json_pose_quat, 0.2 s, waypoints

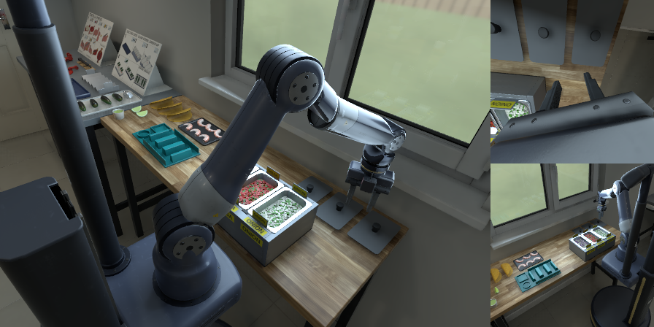R 527 -177 998, -1 -1 -100, 39 -92 0, 46. Base. Camera -154 -382 1565, 58 57 -59, 73 -68 6
{"arm": {"position": [0.527, -0.177, 0.998], "rotation": [0.002, 0.980, 0.199, -0.008], "gripper": 0.046}, "base": [0.000, 0.000, 0.000]}

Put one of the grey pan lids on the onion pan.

{"arm": {"position": [0.575, -0.207, 0.984], "rotation": [0.003, 0.996, 0.087, -0.002]}}
